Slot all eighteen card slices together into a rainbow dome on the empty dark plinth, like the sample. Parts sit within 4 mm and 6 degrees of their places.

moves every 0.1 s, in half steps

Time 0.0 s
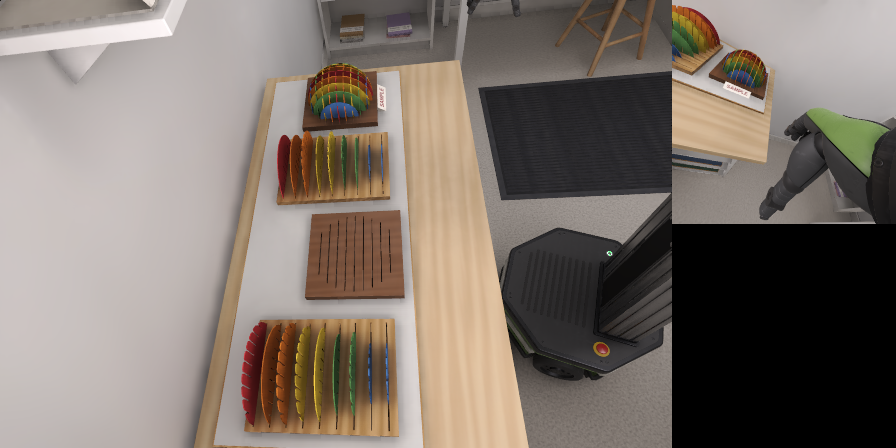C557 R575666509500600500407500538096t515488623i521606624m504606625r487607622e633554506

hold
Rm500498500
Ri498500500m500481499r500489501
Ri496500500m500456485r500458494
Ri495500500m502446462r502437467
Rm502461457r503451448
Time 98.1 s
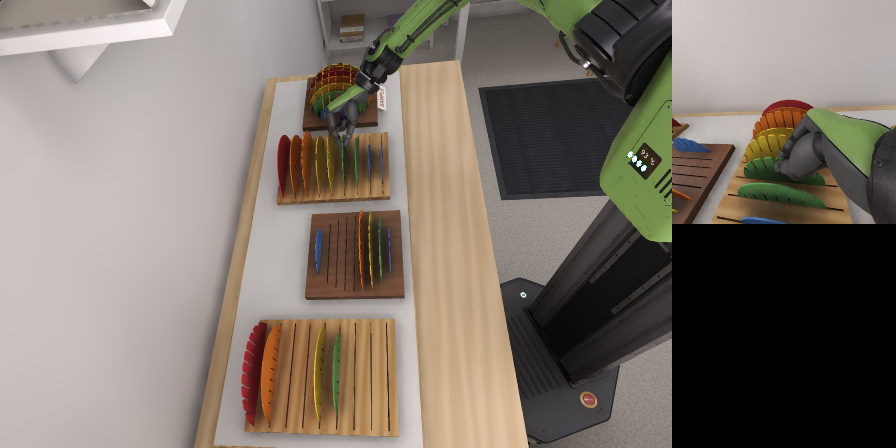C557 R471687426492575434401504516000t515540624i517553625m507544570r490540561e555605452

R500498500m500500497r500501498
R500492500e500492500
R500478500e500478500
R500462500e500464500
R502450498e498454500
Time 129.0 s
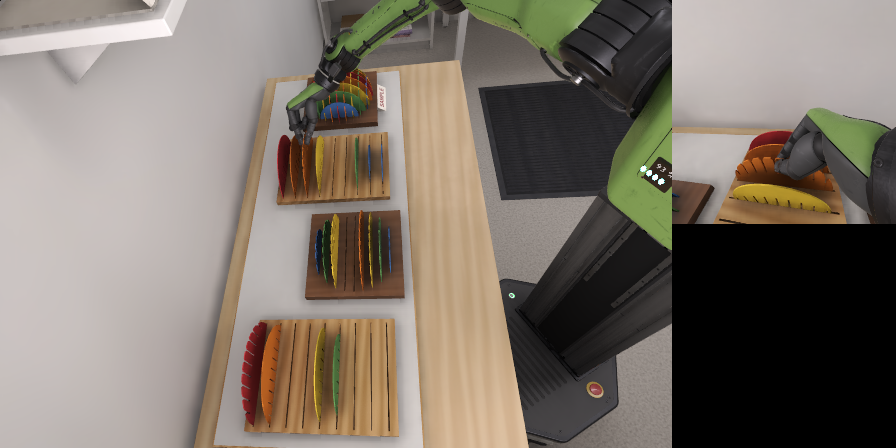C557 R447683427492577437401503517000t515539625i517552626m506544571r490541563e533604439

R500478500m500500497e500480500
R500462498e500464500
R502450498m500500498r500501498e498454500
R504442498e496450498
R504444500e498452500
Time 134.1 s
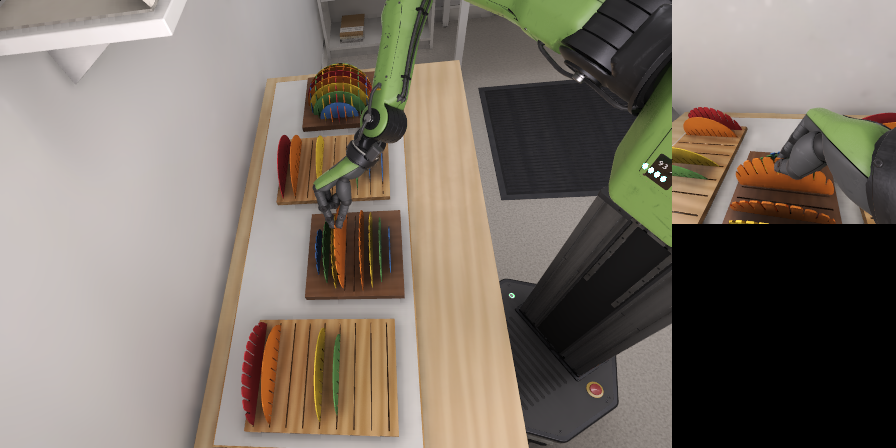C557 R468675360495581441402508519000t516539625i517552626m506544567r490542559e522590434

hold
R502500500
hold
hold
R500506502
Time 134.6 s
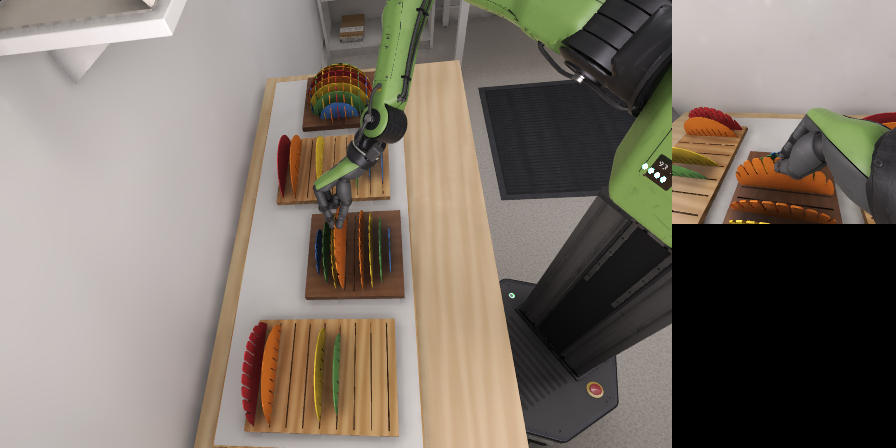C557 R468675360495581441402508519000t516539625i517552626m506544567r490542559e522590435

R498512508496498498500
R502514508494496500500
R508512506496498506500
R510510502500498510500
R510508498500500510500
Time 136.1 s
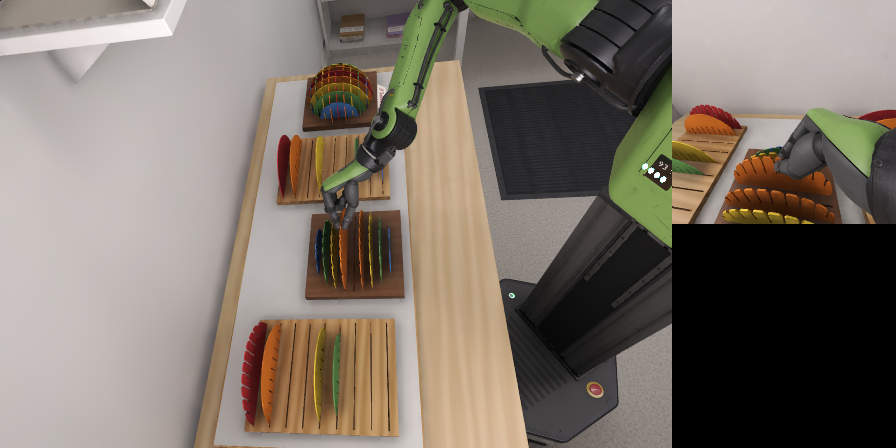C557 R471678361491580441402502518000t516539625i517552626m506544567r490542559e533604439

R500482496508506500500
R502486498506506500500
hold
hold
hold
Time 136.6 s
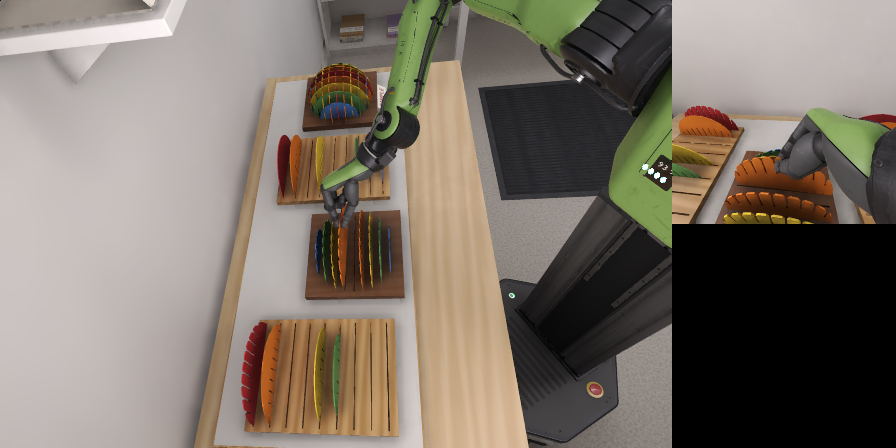C557 R471676361489582444402501521000t516539625i517552626m506544567r490542559e530599438

hold
R496498500500498498500
R492498500500498494500
R490498500500496492500
R488500498498496492500
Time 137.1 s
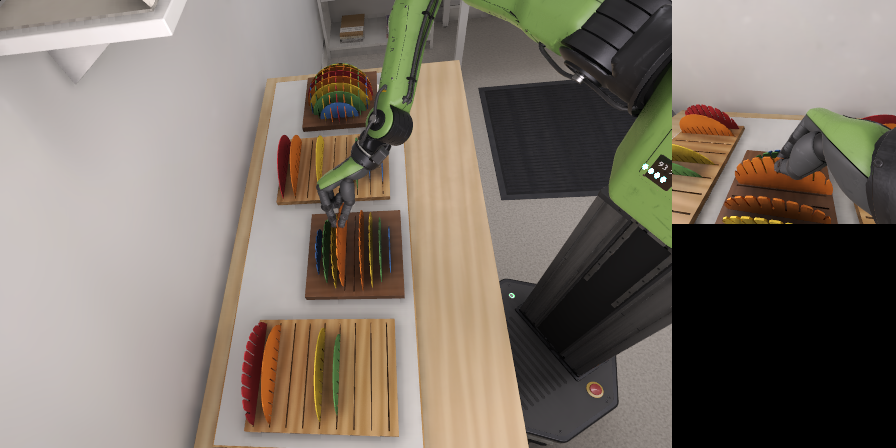C557 R469676361493582444402505519000t516539625i517552626m506544567r490542559e525594436

R490500498498496492500
R492498498498496494500
R496498498500498496500
hold
hold
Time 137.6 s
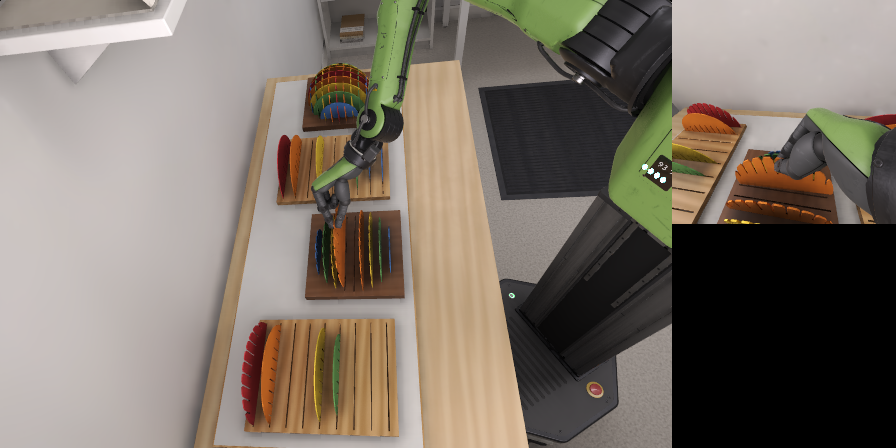C557 R468676360498582443402509517000t516539624i517552626m506544567r490542559e520588433

hold
hold
hold
hold
hold
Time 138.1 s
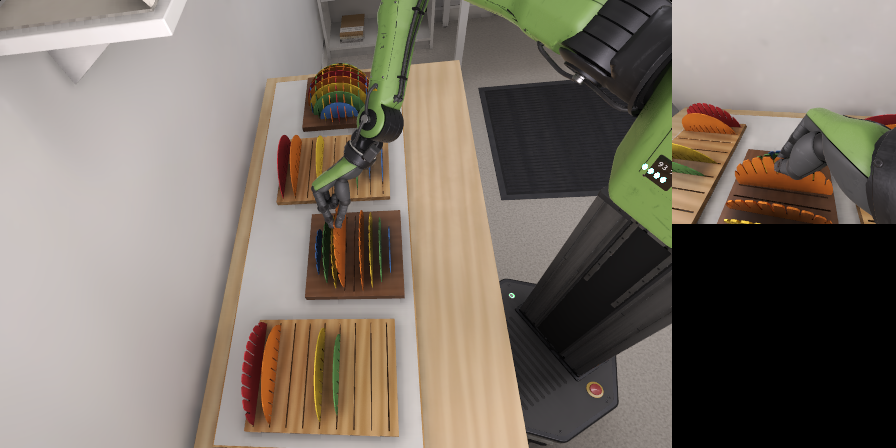C557 R468676360498582443402509517000t516539624i517552626m506544567r490542559e520588433

hold
hold
hold
R506504502496500506500
R510508502494500510500
R512508502494500508500
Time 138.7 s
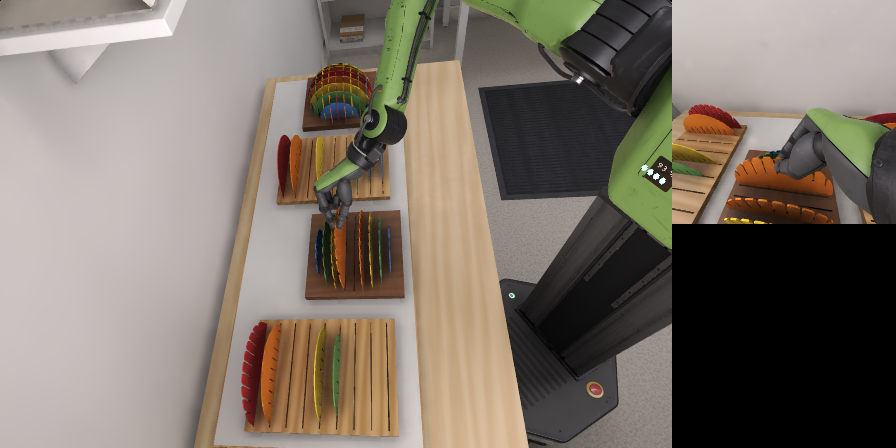C557 R468677361495581442402507517000t516539624i517552626m506544567r490542559e526595437

R508506500498500506500
R504506498500500506500
R504508498500500506500
R506510500500500506500
R506508500500500506500
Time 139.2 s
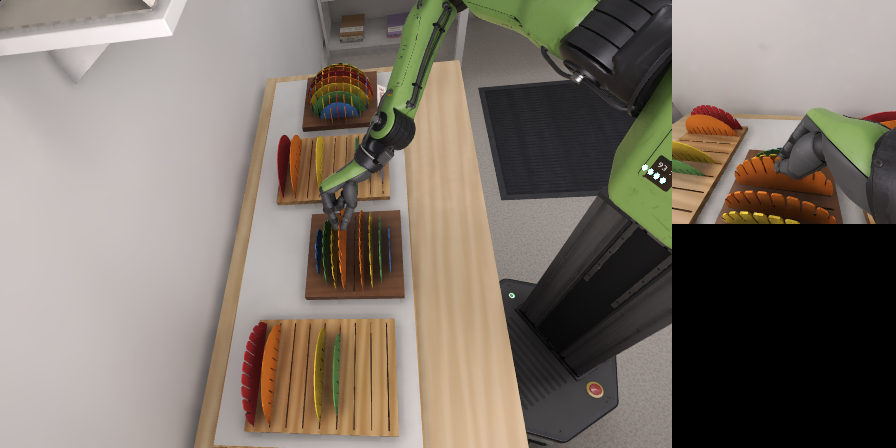C557 R470679361490580441401501517000t516539624i517552626m506544567r490542559e534605440

R504504500
R502502498
hold
hold
R500502498502498504500
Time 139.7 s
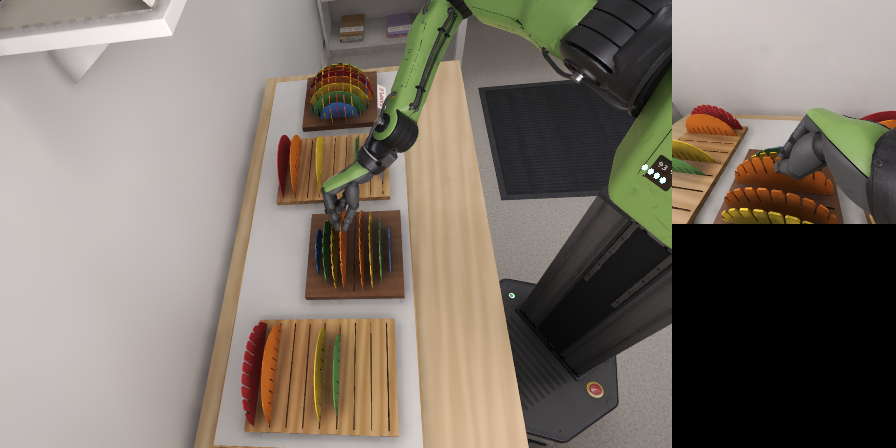C557 R471680361489580441401499517000t516539625i517552626m506544567r490542559e536608440

R500504496504496510500
R500502494502498510500
R500502494500500506500
hold
R500504502498500498500
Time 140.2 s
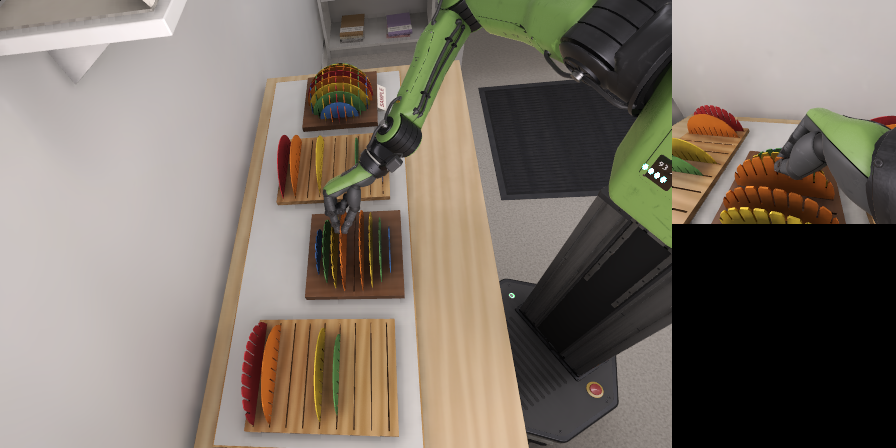C557 R470680360485580442401493516000t516539624i517552626m506544567r490542559e541616440

R500508506494500496500
R500510508492502494500t500504499i501495498
R500510508494502494500t500501500i500498500
R500508506496500496500t500499500i500501500
R500506504t500498500i500502500
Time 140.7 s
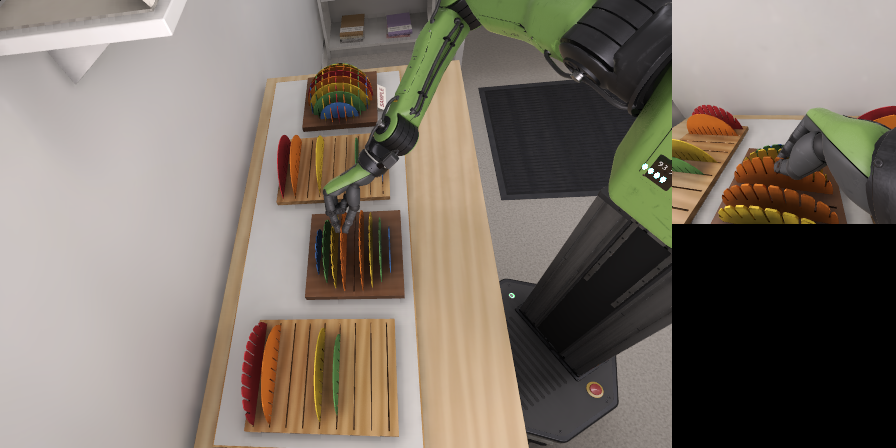C557 R471682361488577438401498517000t516538625i516553626m506544567r490542559e541614440

R500502502498500498500t500497500i500503500
R500494500502500498500t500496500i499504500
R498486498504502496500t500495500i499507500m500500502r500499503
R500482498506504496500t500497500m500500505r500499505
R500478498510506496500m500500505r500499505
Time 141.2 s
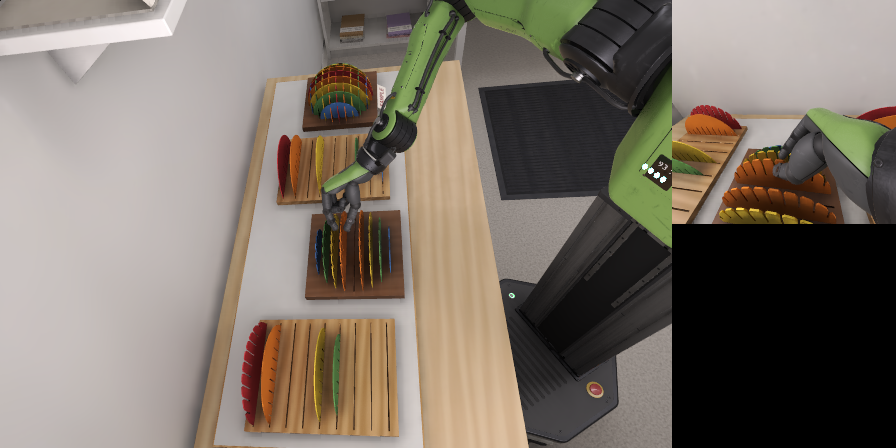C557 R470681362489579439402500518004t515533625i516559626m506544569r490541562e537609440

R498468498514512497500m500499503r500500504
R492462504516518501500m500500502
R471478529510524504500m500500502
R448502558504530502500r500500501e486482495
R435514578498532502500
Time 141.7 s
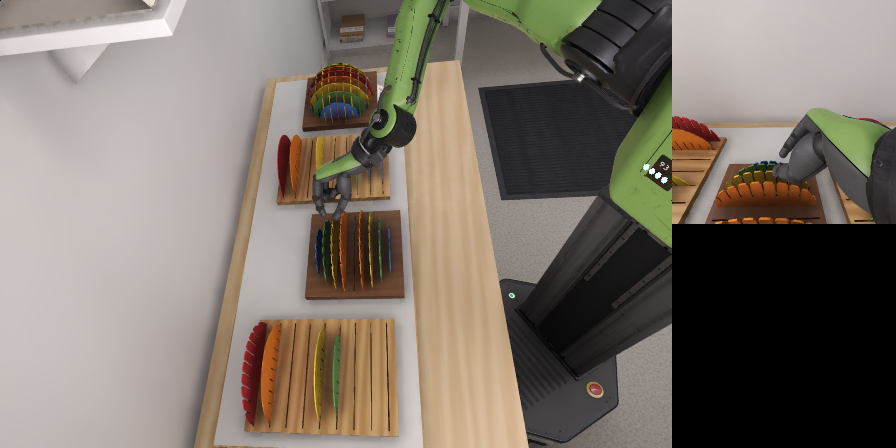C557 R466675366480584449406498533005t515532625i516561626m506543574r490541565e528597438

R431514585496532502500
R435508586496532504500
R439504588496532506500
R441498590496532508500
R445494594496532508500
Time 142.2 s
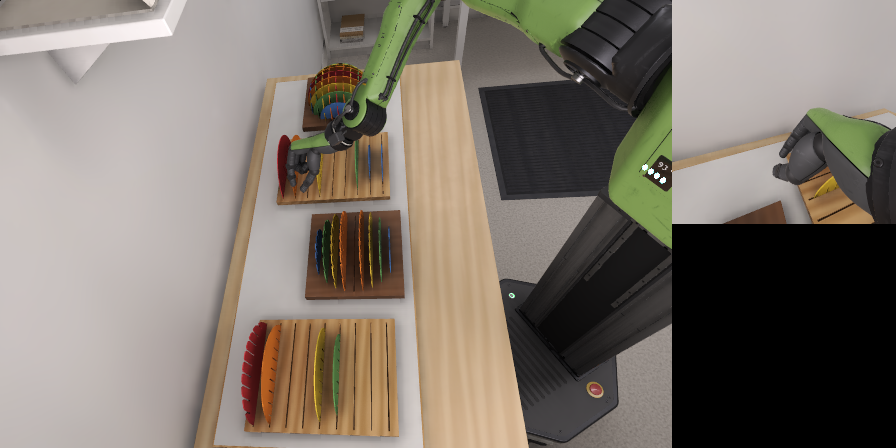C557 R447678389463581455419496559005t515532625i516561626m506543574r490540566e527596437

R451492588496530508500
R461492575496524506500
R472490555498518506500
R483492535500512504500
R493494516500506502500
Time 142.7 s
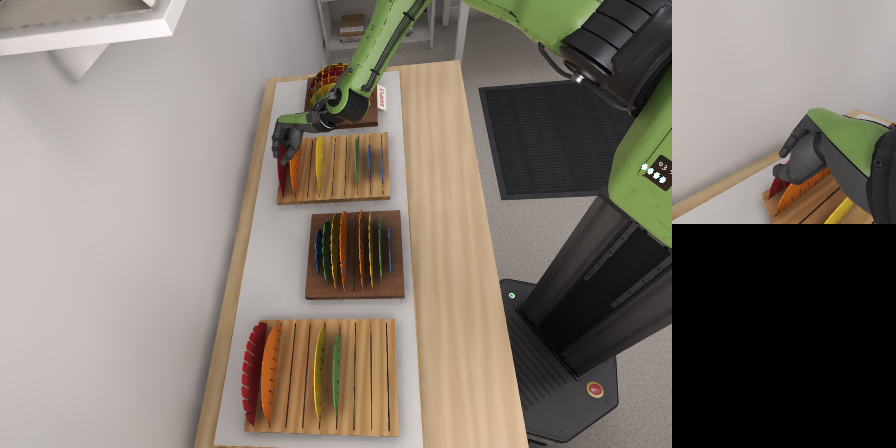C557 R436676409449577462435494576005t515532625i516561626m506543574r490540566e525594436

R498498506
R500500500
hold
hold
B500500506
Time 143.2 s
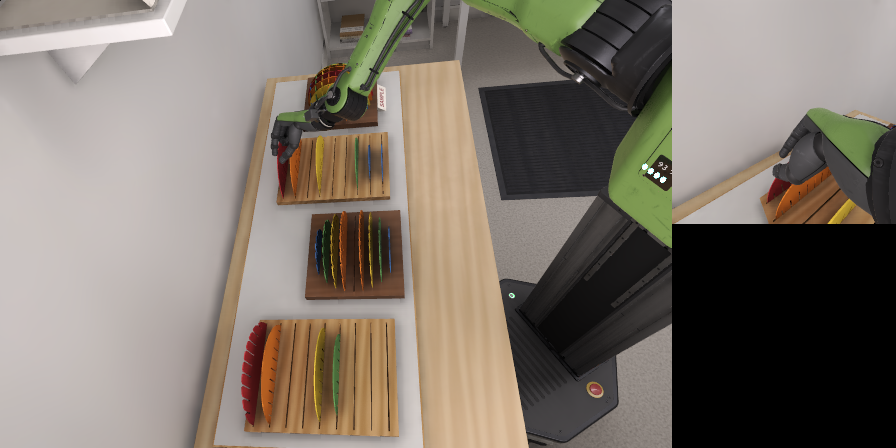C557 R435675410448577463436494577005t515532625i516561626m506543574r490540566e525593436

B500500518
B500500533
B500500545
R498498496 B500500555
R500498496 B500500564
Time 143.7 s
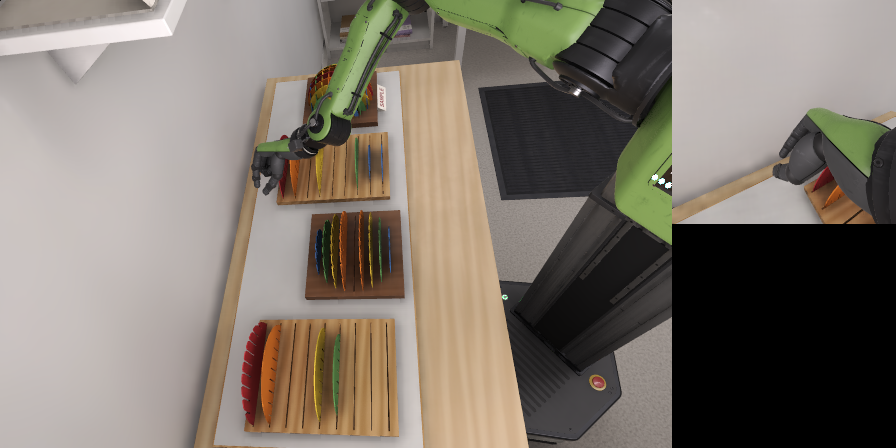C557 R426675383454577455425494566005t515532625i516561626m506543574r490540566e513593425

B500500571
R502500498 B500500574
B500500576
B500500576
B500500574
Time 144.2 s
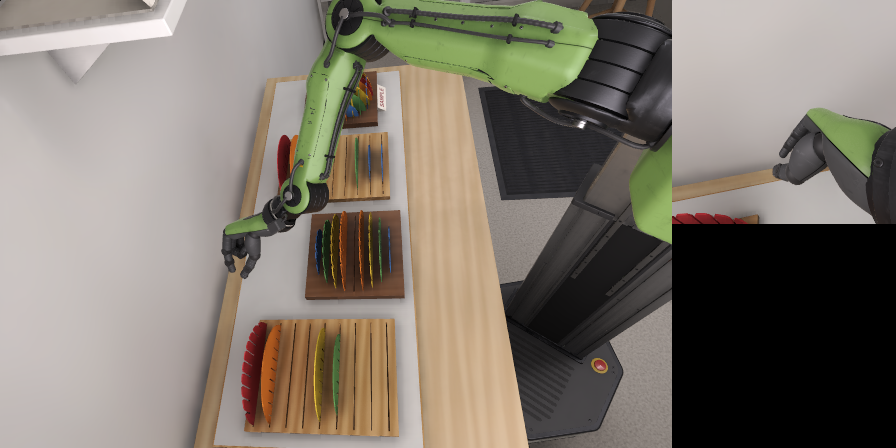C557 R420675336467577445411494545005t515532625i516561626m506543574r490540566e491593396

B500500568
B500500561
B500500552
B500500541
R500500502 B500500528
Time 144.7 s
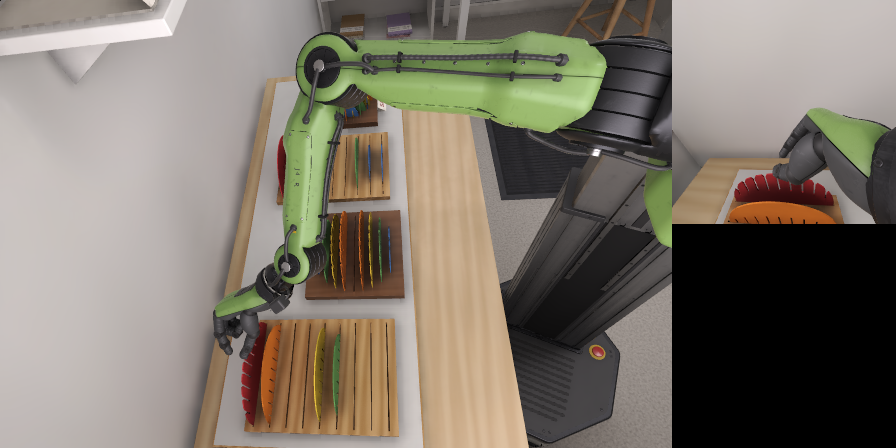C557 R424675295480577440403494524005t515532625i516561626m506543574r490540566e481593370

B500500515
R498500504
hold
hold
hold
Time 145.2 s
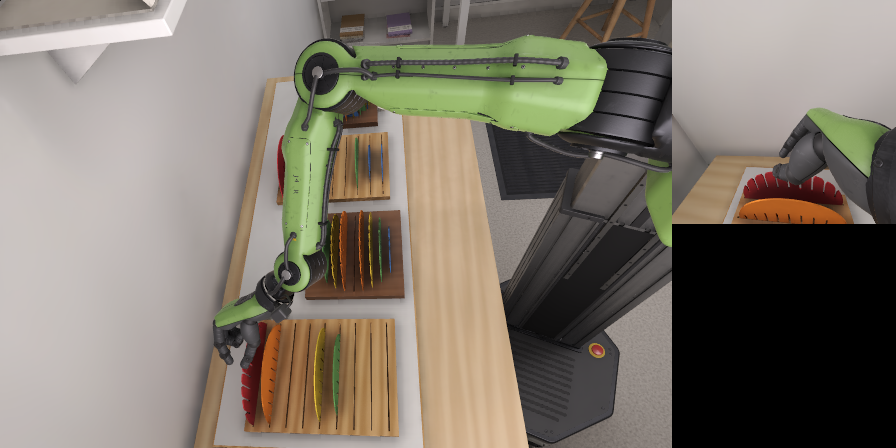C557 R425675292481577439403494523005t515532625i516561626m506543574r490540566e481593367

hold
R508508510502504502500
R513516522502510502500
R511516520502508498500
R506514512502502494500
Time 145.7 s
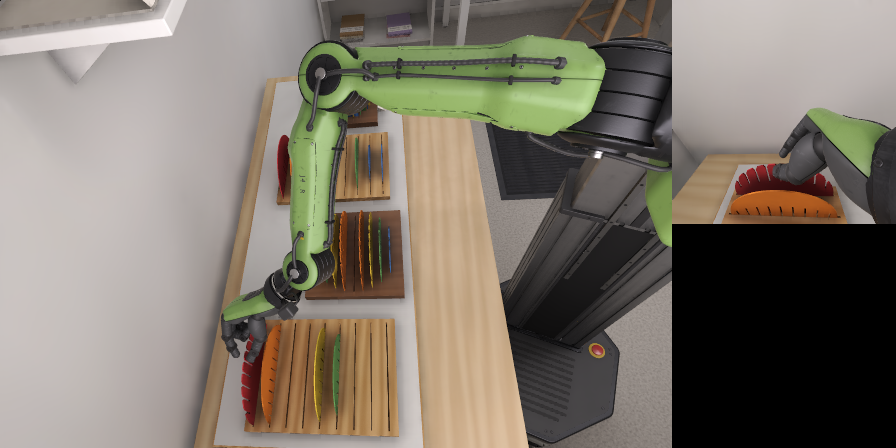C557 R426678296479578441404494527005t515532625i516561626m506543574r490540566e481595369

R502512504502498494500
R500508500500496496500
R500504500500496498500
R500504502500496498500
R498504502500496498500
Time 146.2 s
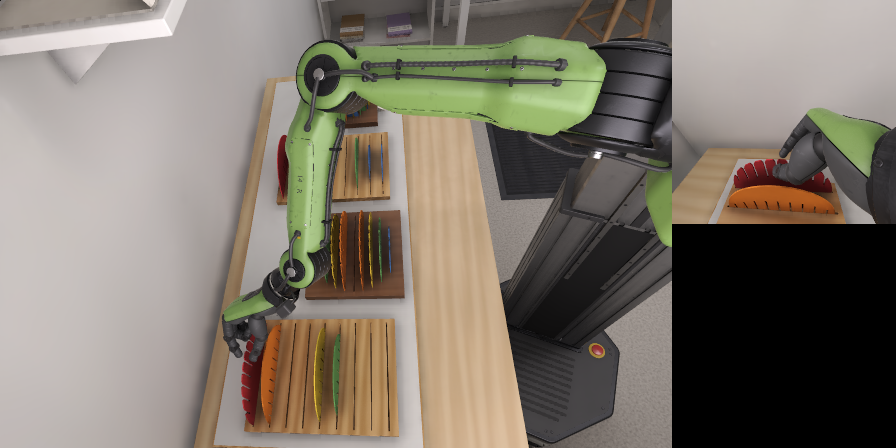C557 R427680296483579441403497524005t515532625i516561626m506543574r490540566e481594368

R498504500498498496500
R500506500498496496500
R500508500498494496500
R500508502498494496500
R498506500498494496500
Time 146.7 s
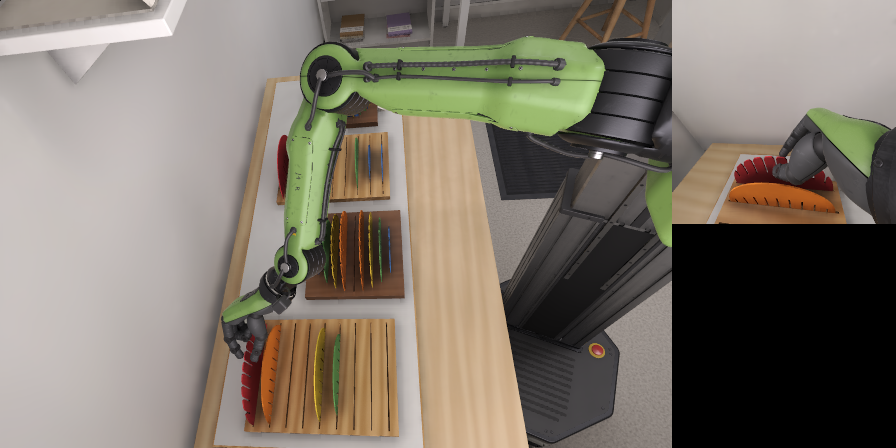C557 R426682297488578439402501520005t515532625i516561626m506543574r490540566e482596370

R500504498498496498500
hold
hold
Rt499506500i500495500
Ri501494500
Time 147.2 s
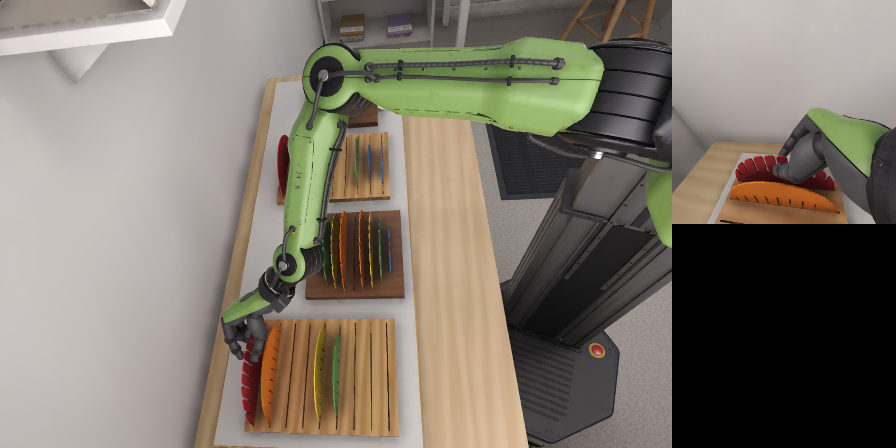C557 R426682296490578438402502518001t515535625i516559626m506543574r490540566e482598371

R500500500t500506500i501494500
Rt500506500i501494500
Rt500504499i500496499
Rt501508497i501492497m500500498r500500498
Rm500500497r500500497
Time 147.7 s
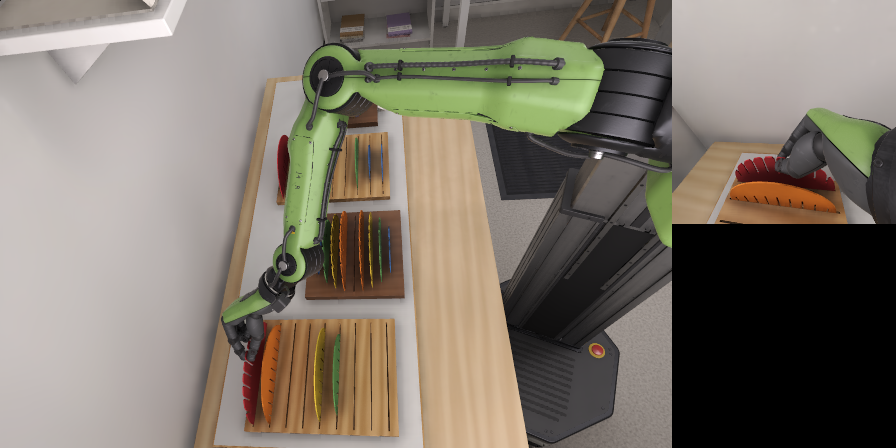C557 R426682296490578438402502518000t515540624i516553626m506543573r490541565e482598371

Rm500500497
Rm500500497r500500497
R500498500m500500497r500500497
R500492500m500500497r500500497e500494502
R500478500e502482502
R502462500m500501498r500501498e500464500
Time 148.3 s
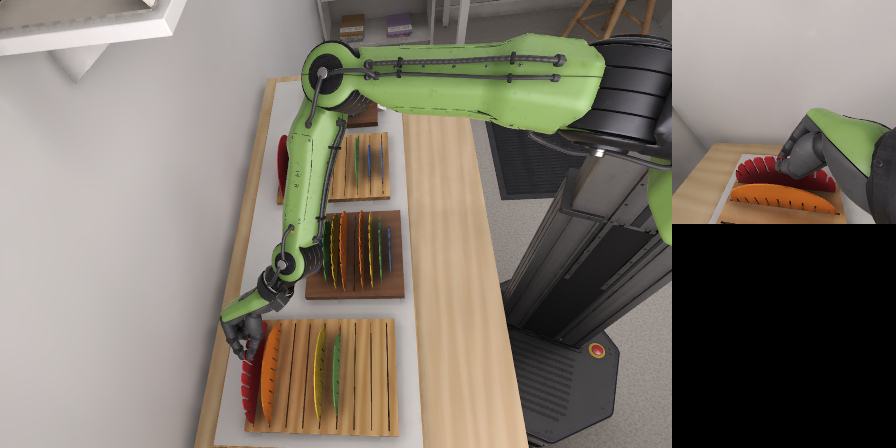C557 R426680296490578438402502518000t515541624i516553625m506543568r490541560e482596371

R502450500e496448494
R502442500e494438488
R502444502e496444492
R502448502e498452498
R502450504e500454500
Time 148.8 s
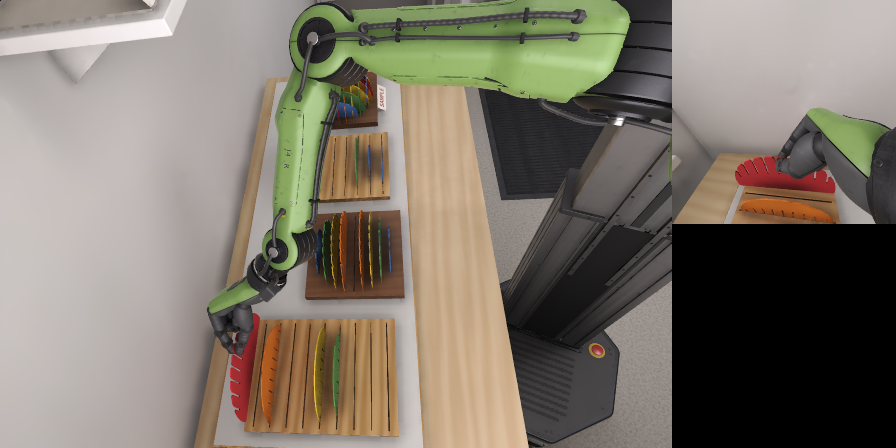C557 R426667296489578438402501519000t515541624i516553625m506544567r490542559e482581369

R502450504e500456500
R504450504e500456500
R504454504e502462504
R502466504e509478514
hold
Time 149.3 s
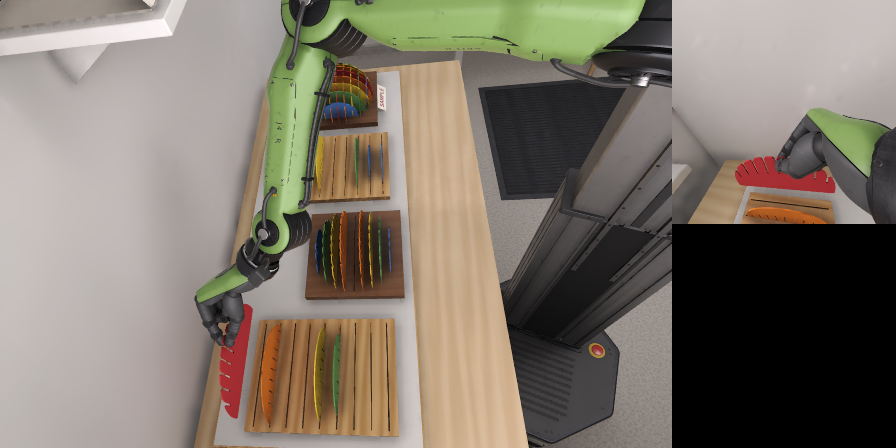C557 R426655296490578438402502519000t515541624i516553625m506544567r490542559e482571370

hold
hold
hold
hold
hold
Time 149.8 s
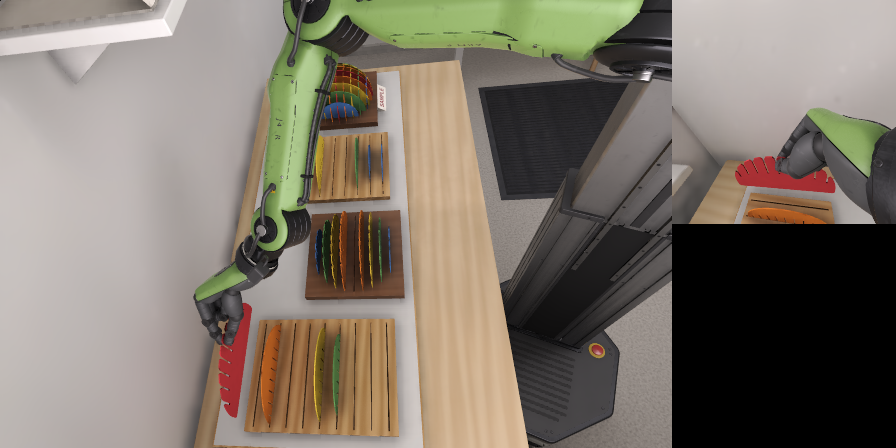C557 R426655296490578438402502518000t515541624i516553625m506544567r490542559e483571371

R502498500 B500500495
B500500484
B500500470
R500500502 B500500457
R500500504 B500500446
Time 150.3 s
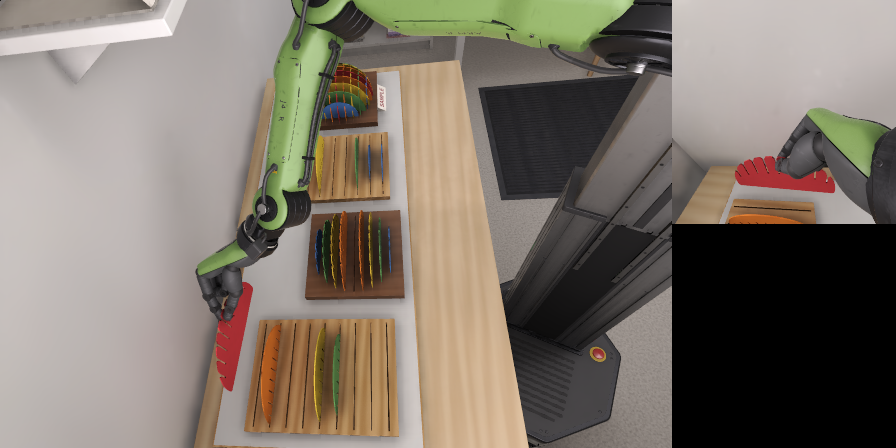C557 R424655307486578439403502524000t515541624i516553625m506544567r490542559e485570380

R500500504 B500500438
B500500431
R500498500 B500500426
R500498500 B500500423
B500500423
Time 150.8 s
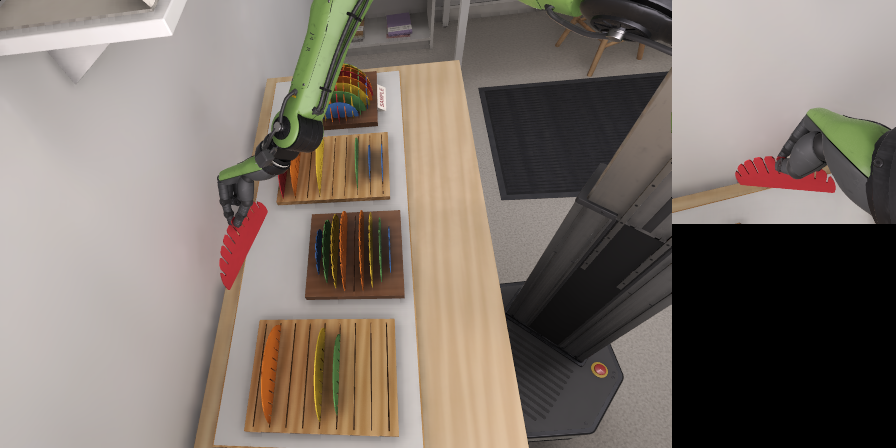C557 R423655358470578445413502550000t515541624i516553625m506544567r490542559e501571410

B500500424
B500500428
B500500434
B500500443
B500500452
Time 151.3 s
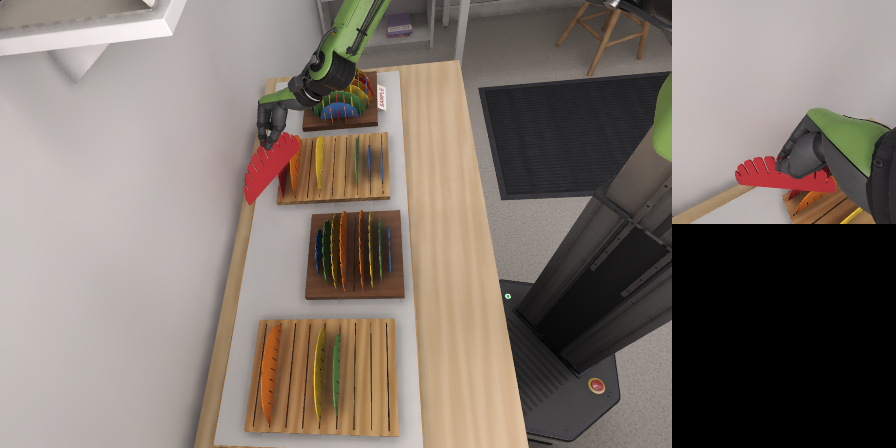C557 R435655405457578454429502570000t515541624i516553625m506544567r490542559e523571434

B500500464
B500500476
R500498496 B500500489
R500498494
hold
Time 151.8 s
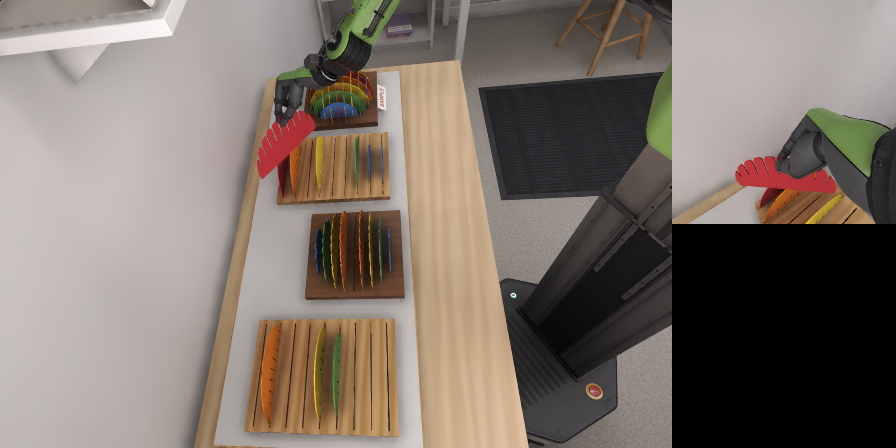C557 R441655418453577458435502576000t515541624i516553625m506544567r490542559e531571440

hold
hold
hold
R505498482500496500500
R511498460502490498500
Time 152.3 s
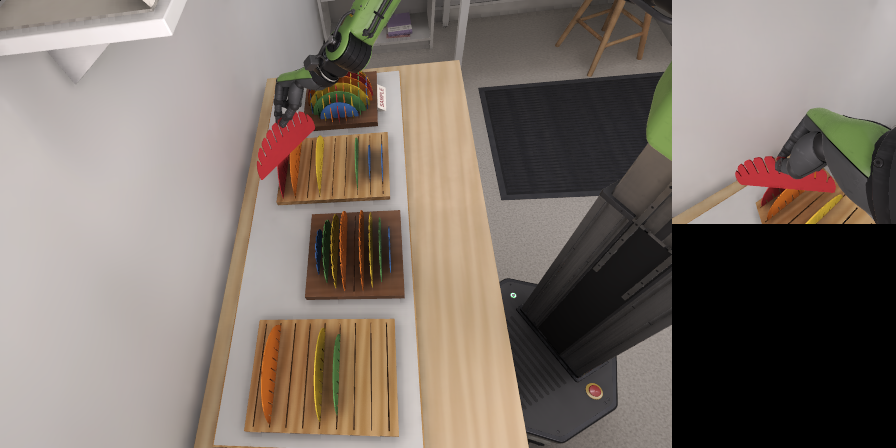C557 R442655416454578457434502575000t515541624i516553625m506544567r490542559e531571440

R520496431502480496500
R529494411502474496500
R536490399502470496500
R544488394502468496500
R550486396502466496500
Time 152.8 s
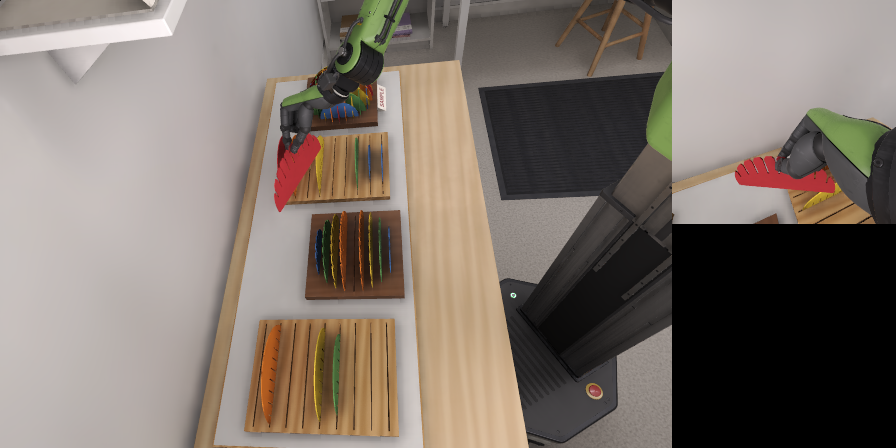C557 R450653392467580450418503558000t515541624i516553625m506544567r490542559e529569439

R554482398502466496500
R558480402502466496500
R563478408502468498500
R563478418502470498500
R559478428500472498500
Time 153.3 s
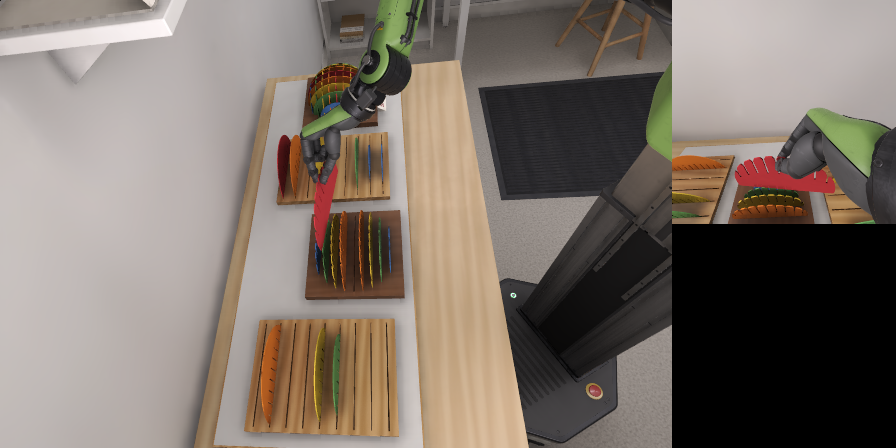C557 R467648367485582445405504531000t515541624i516553625m506544567r490542559e527565438

R546484448500478500500
R529488467500486500500
R515494483500492500500
hold
R500500498
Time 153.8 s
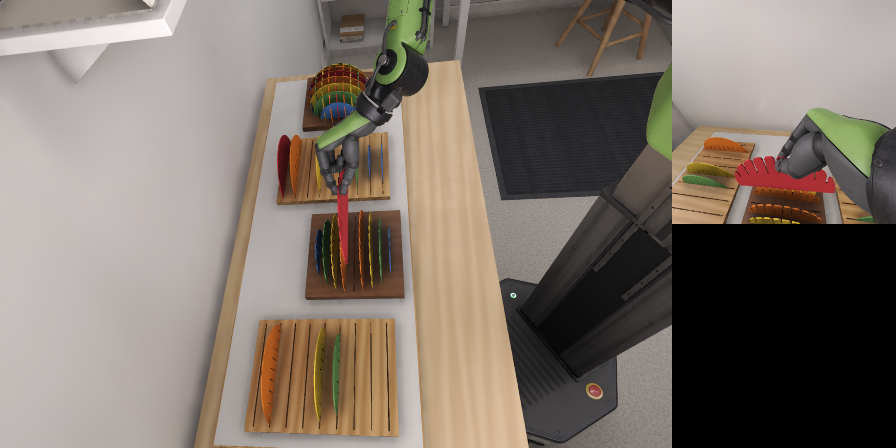C557 R475645359492583444402504520000t515541624i516553625m506544567r490542559e526565438

hold
hold
hold
R500504500
R500514500e500512500
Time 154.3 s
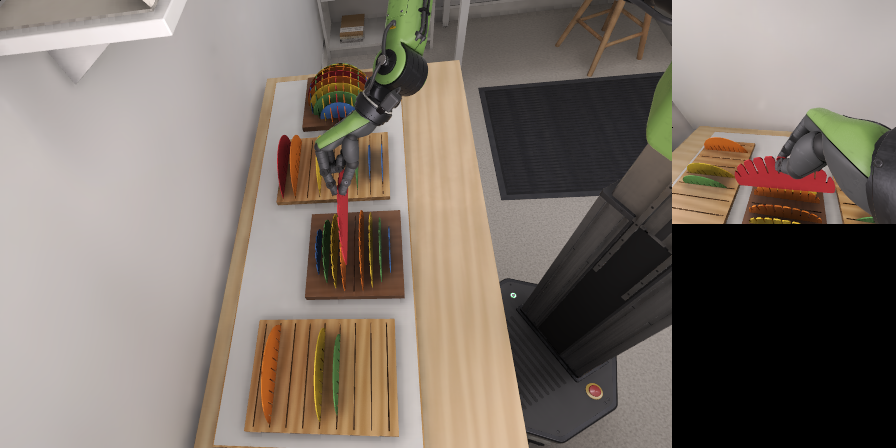C557 R475645359492582444402504520000t515541624i516553625m506544567r490542559e526565438

R500528500e498526500
R500542498e502540500
R500552498e506552504
R500554498e506554504
R500552498e504550502
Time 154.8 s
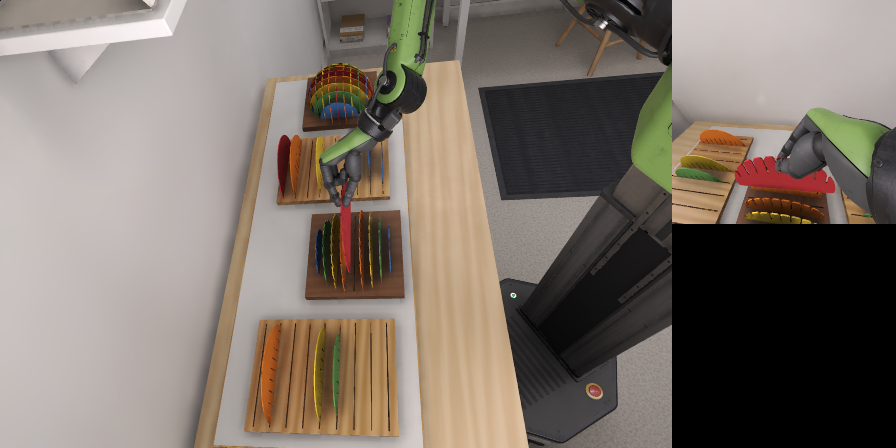C557 R475657359492582443402504519000t515541624i516553625m506544567r490542559e527576438

R498548496e500544500
R498550496e502546500
R498548496e500544500
R498548496e500544500
R498544496e496540498
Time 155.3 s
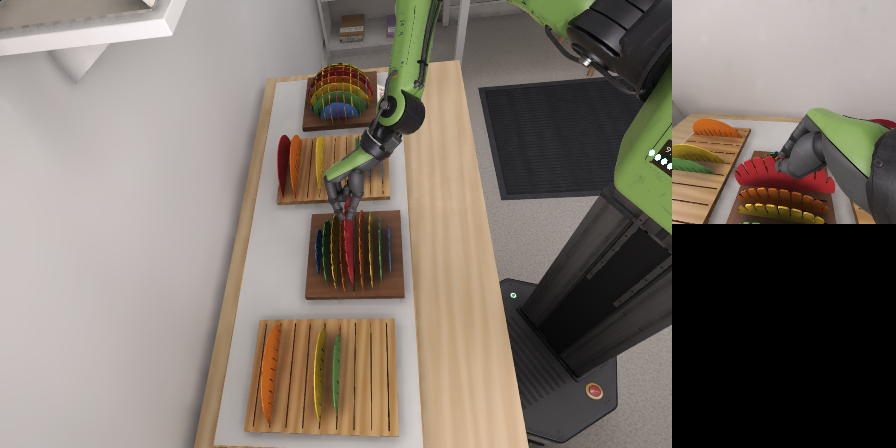C557 R475668359493582443402504519000t515541624i516553625m506544567r490542559e527589438

R500536496e490532494
R500524496e492520494
hold
hold
R502498500
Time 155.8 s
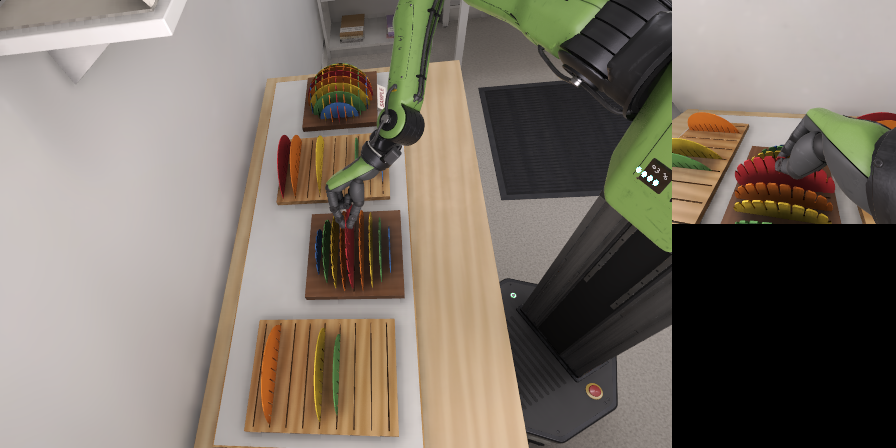C557 R474675359492582444402504520000t515541624i516553625m506544567r490542559e526594437

hold
hold
R496508504496500496500
R496516508492502494500
R500516508494502500500
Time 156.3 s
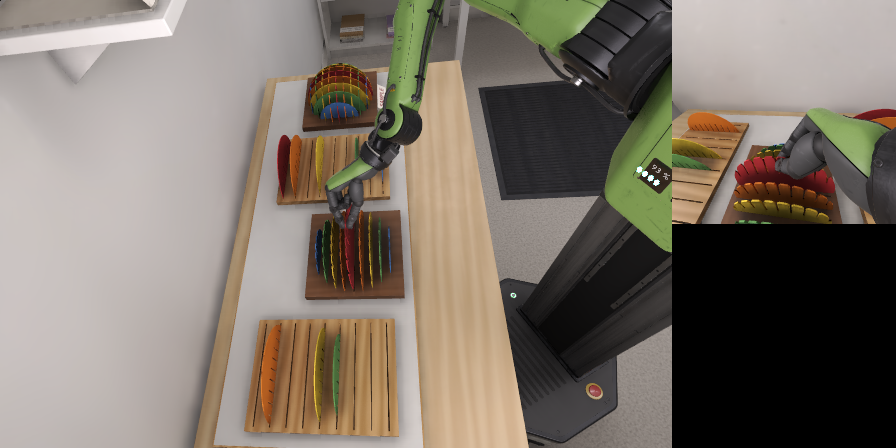C557 R474676360493581442402507520000t515541624i516553625m506544567r490542559e527595438

R508512504498500506500
R510508502498498508500
R508508500500500508500
R506508500500500508500
R506510498
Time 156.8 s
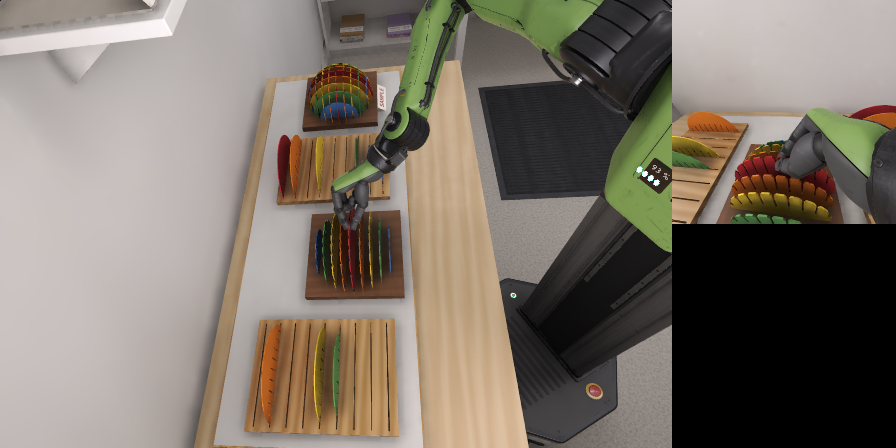C557 R476679360488580441402501520000t515541624i516553625m506544567r490542559e538608442

hold
hold
hold
hold
R500502498502498506500
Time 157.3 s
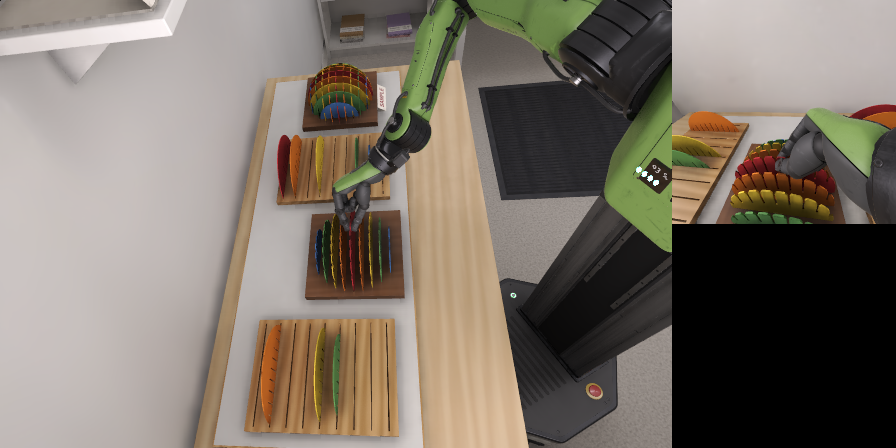C557 R476679360488580441402500520000t515541624i516553625m506544567r490542559e539610442

R500502496504498510500
R500502494502498510500
R500502492500500508500
R500504496
R500504502496500498500
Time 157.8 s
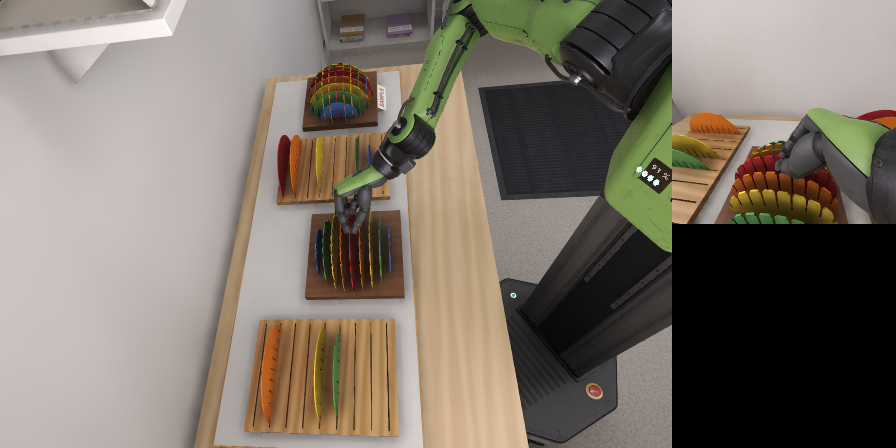C557 R476680359483580442402493519000t515541624i516553625m506544567r490542559e546620441

R500506506494500494500
R498508508494502492500t500505499i501495499
R498510508494502494500t500502500i500498500
R500510508494500494500t500499500i500501500
Rt501498499i500502499
